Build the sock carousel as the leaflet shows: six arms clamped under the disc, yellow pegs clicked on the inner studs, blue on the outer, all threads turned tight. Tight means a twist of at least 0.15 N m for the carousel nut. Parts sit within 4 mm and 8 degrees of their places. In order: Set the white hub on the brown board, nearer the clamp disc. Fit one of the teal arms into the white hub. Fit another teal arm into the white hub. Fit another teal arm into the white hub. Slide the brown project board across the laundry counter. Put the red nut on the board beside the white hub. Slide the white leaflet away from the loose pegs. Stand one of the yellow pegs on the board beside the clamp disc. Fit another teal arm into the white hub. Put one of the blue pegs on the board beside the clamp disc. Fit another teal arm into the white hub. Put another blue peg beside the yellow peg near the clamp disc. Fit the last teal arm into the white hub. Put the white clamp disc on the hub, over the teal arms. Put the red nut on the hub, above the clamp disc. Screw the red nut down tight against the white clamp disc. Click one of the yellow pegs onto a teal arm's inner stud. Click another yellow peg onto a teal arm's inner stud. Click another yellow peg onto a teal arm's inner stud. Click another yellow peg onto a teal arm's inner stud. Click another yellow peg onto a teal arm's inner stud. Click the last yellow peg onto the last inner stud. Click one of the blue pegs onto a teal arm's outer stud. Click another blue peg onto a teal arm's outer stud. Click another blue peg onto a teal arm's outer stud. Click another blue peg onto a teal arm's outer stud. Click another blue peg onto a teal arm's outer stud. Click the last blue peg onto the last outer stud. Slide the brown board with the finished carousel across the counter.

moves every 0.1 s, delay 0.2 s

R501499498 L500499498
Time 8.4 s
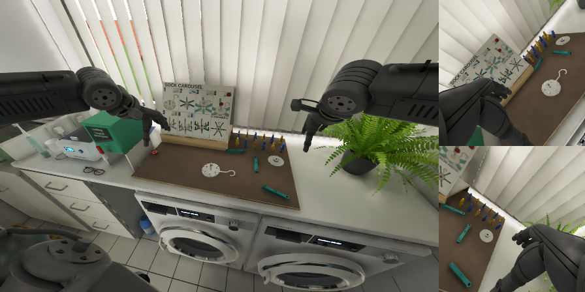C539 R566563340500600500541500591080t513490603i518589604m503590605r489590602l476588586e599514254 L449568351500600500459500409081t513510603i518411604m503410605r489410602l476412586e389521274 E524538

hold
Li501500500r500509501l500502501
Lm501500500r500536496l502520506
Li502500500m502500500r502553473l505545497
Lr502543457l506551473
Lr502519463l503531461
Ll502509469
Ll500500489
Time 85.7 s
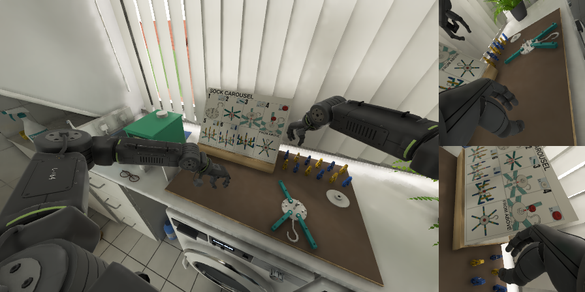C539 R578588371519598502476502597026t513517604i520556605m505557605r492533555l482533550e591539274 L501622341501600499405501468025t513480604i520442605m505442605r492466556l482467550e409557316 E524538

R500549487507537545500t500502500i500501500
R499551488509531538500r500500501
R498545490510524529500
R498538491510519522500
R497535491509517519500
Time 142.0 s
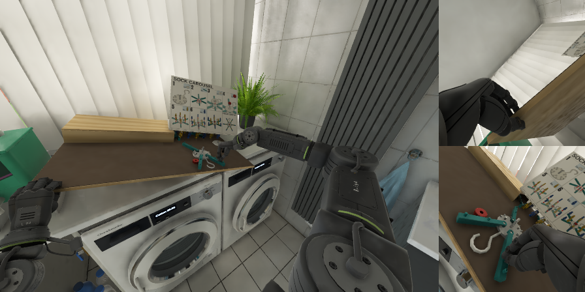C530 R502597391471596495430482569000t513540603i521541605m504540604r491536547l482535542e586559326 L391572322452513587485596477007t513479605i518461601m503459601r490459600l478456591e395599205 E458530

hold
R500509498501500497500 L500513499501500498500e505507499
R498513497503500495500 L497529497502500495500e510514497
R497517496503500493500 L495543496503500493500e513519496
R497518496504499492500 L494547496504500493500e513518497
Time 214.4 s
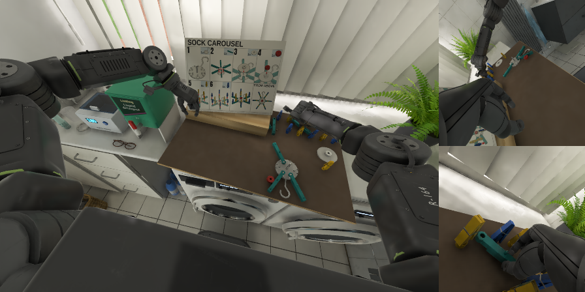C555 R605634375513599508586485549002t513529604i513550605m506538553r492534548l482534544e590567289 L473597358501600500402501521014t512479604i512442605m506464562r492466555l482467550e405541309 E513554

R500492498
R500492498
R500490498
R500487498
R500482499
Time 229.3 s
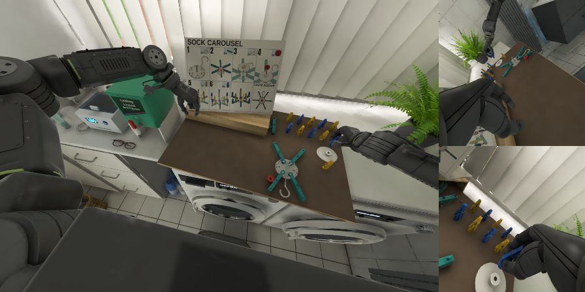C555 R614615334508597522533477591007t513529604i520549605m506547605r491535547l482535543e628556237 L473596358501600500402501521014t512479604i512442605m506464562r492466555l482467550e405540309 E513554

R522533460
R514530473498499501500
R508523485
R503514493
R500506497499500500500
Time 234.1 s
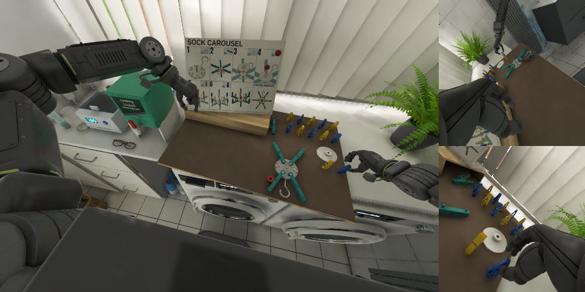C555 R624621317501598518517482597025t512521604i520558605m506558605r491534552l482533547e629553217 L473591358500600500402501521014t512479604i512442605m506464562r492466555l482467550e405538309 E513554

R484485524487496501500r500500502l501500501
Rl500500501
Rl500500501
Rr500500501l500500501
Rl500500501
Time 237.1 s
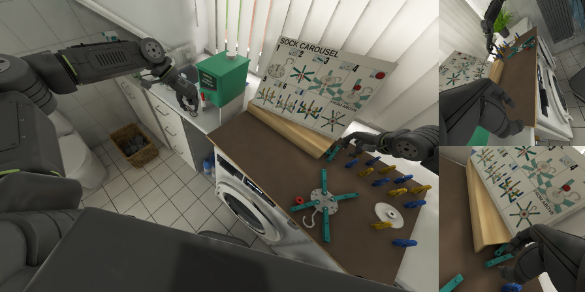C555 R619612326499600500513500599025t512520604i520558605m506559605r492534556l482533550e629553229 L473592359501600500402501521014t512479604i512442605m506464562r492466555l482467550e405539311 E513554

hold
hold
hold
hold
hold
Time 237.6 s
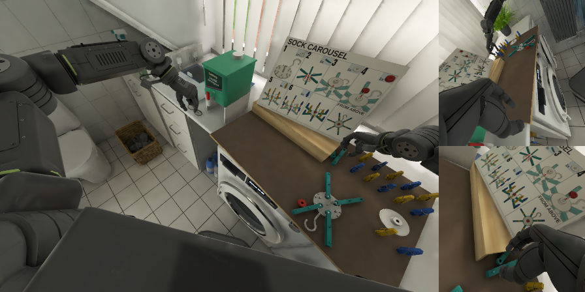C555 R619612326500600500513500599025t512520604i520558605m506559605r492534556l482533550e630553230 L473592359501600500402501521014t512479604i512442605m506464562r492466555l482467550e405539309 E513554

E494500
E474497
E445494
E412491
E384488
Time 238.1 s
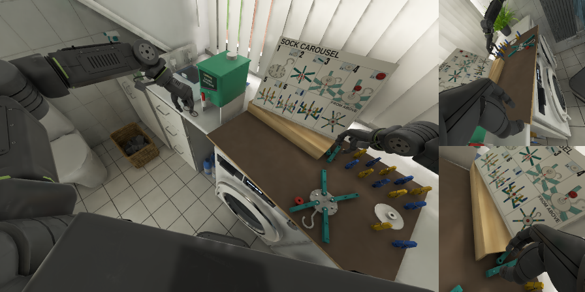C554 R613612332500600500507500600025t512520604i520558605m506559605r492534556l482533550e629553237 L465592357500600500401501516014t512479604i512442605m506464562r492466555l482467550e400539303 E509554

E363486
E352484
E351484
E360485
E379488
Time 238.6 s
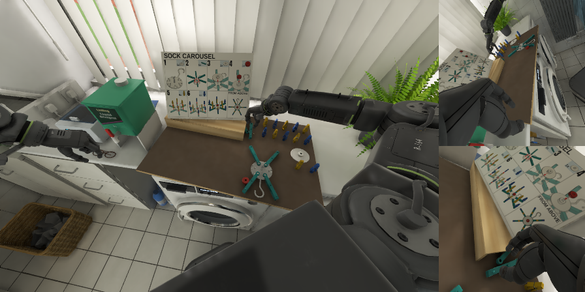C550 R526614380499600500443500582025t512520604i520558605m506559605r492534556l482533550e598554315 L395593306500600500413501450014t512479604i512442605m506464562r492466555l482467550e378540224 E471550

E407490
E441494
hold
hold
hold
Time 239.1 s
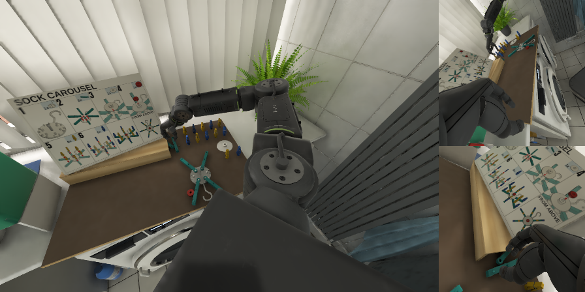C547 R443615370500600500408500540025t512520604i520558605m506559605r492534556l482533550e538555353 L371594239500600500452501412014t512479604i512442605m506464562r492466555l482467550e400541159 E439547

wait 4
Rt500498501i500503501m500499499
Rt500491502i499512502m499490493
Rt500480501i497522501m499480478
Rt500474499i495524499m500481467
Rt500479497i495518497m501490471
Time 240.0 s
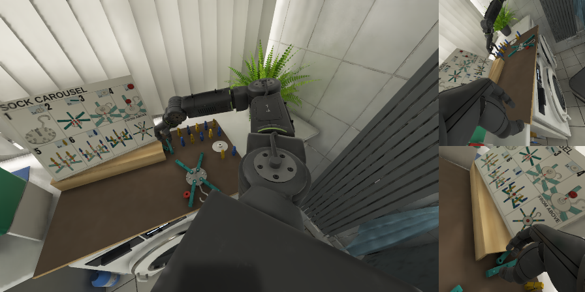C547 R440615368500600500407500538029t512517605i520563606m505555603r492534556l482533550e536555354 L371594236500600500454501411014t512479604i512442605m506464562r492466555l482467550e402541157 E437547

Ri496509497m501497483
Rm500499493
Rm500500495
hold
hold
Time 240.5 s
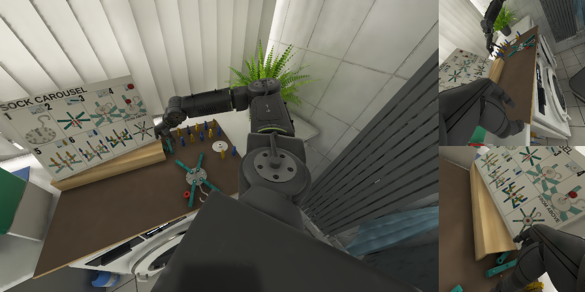C547 R440615368500600500407500538058t512491603i513586605m505536566r492534556l482533550e536555354 L371594236500600500454501411014t512479604i512442605m506464562r492466555l482467550e402541157 E437547

hold
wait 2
R511499499505487499500t500508501i499497500
R521499500510474498500t500513501i499492500
R526499504515461498500t501516501i500490500
R524499509518454499500t500514500i500493499
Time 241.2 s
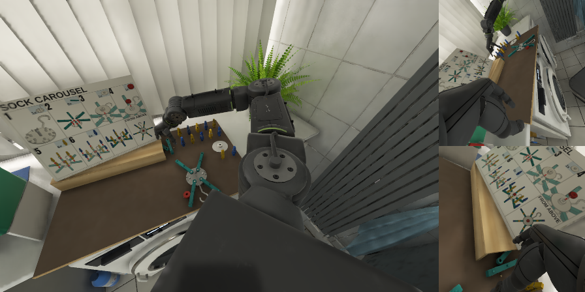C547 R441615368500600501406500535055t512492603i513584605m505537563r492534556l482533550e536555354 L371594236500600500454501411014t512479604i512442605m506464562r492466555l482467550e402541157 E437547

R514500517519450501500t500513500i500492499
R502502524520448504500t500513500i500489500
R488508531519449506500t500511500i500488500
R477515536517452508500t500509500i500488500
R467523540514456510500t500500499i500497500
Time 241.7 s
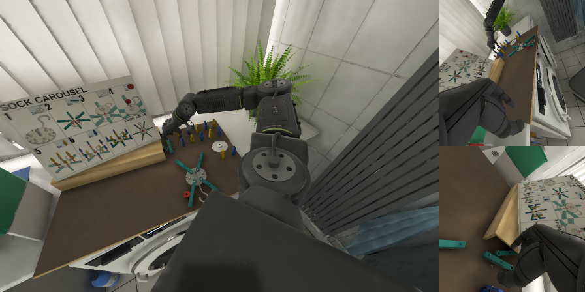C547 R448615374493597523404500474025t513514604i512568605m505537563r492534556l482533550e542555353 L371594236500600500454501411014t512479604i512442605m506464562r492466555l482467550e401541157 E437547

R462529540512461511500t501505499i501492499m500500498r500500498l500500499
R465531533509469510500t500502500i500496500m500501500r500501500l500499500
R472529523507477509500t500502500i500496499m500501500r500501500l500500499
R483521512505486506500t500498501i499500500m500500501r500500501l500500501
R493511504503493503500t500501500i500498500l500501500
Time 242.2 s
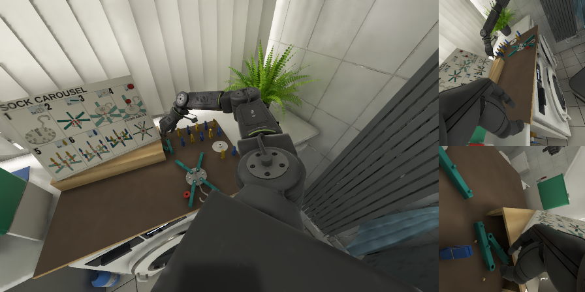C547 R435624390466590528436500423010t513523604i513556605m505537561r492534555l482533550e520564354 L371594235500600500454500411014t512479604i512442605m506464562r492466555l482467550e402541157 E437547

Rt500506499i501493499m500500499r500500499l500500499
R500500499t501512497i502488497m500500497r500500497l501500498
Rt500499501i500503501m500500501r500499500l500500501
Rm500500501r500500501l500500501
Rm500500502
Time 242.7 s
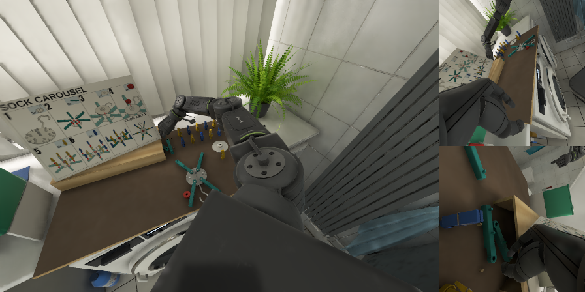C547 R430630393458587527446499416002t513528603i514548604m505537561r492534554l482533549e510569353 L371594235500600500454501411014t512479604i512442605m506464562r492466555l482467550e402541157 E437547

R501503499
R501511498t500499500e492503498
R501519498
R501521498
R500519498t500506500i500494500
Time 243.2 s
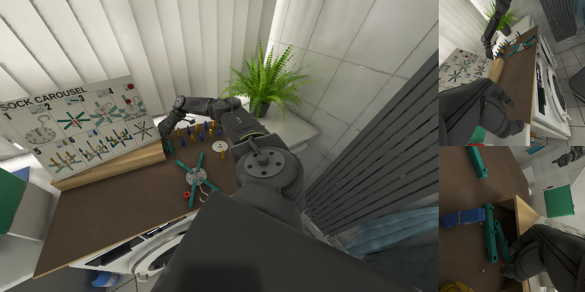C547 R430631393458587527446500416010t513524605i513555606m505537562r492534555l482533550e509570352 L371594235500600500454500411014t512479604i512442605m506464562r492466555l482467550e402541157 E437547

R500513498
R501508498t500506500i501493500
R501504498501500499500t500504499i500495499
Rt501509497i501491497m500500498r500500499l500500499
Rt502514495i502486494m500500497r500500497l501500498
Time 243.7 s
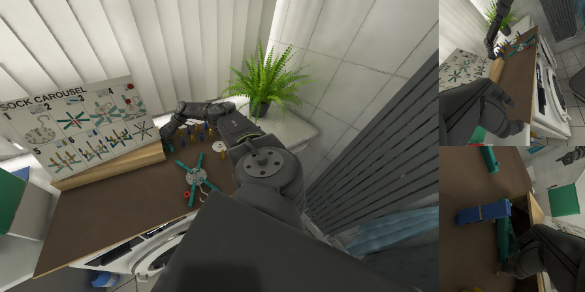C547 R430638393457586527446499416005t512527605i513552606m505537562r492534555l482533550e505573351 L371594235500600500454500411014t512479604i512442605m506464562r492466555l482467550e402541157 E437547

Rt503514495i503486494
Rt503514495m500500497r500500498l501500498
Rr500500498l500500498
Rm500500497r500500498l500500498
hold
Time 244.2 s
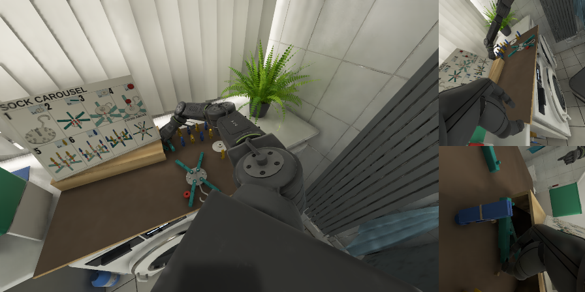C547 R430638393458587528446500416003t512528604i514550605m505537559r492534552l483533548e505573351 L371594236500600500454501411014t512479604i512442605m506464562r492466555l482467550e402541157 E437547

Rm500500497r500500498l500500498
R502499499
R502492499
R502483499t504514496m500500498r500501498l500501499
R502474499t502509497
R501467498t501503499i500497499m500501498l500501499
